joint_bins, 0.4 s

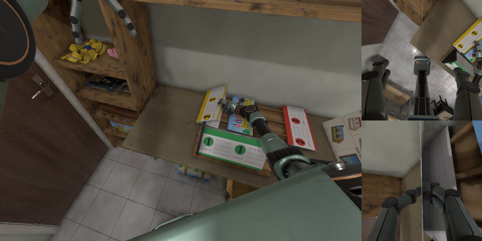R joints 19 30 52 91 -34 84, 668 -460 97, 85 22 -47, -33 -47 -82, 0, tips 0 -7 143, 12 6 145, -12 6 145. L joints 115 -18 1 8 -115 110, 622 39 589, 0 0 -100, 0 -100 0, 126, tips 0 75 145, 12 -74 147, -12 -74 147. Torso joints 857. Base. Camera 126 -25 771, 58 -19 -79, -31 -95 0

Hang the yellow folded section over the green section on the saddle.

108 147 172 125 129 172 0 128 128 128 128 128 128 128 128 128 129 128 126 128 129 128 255 128 128 128 128 128 128 128 128 128 128 128 128 128
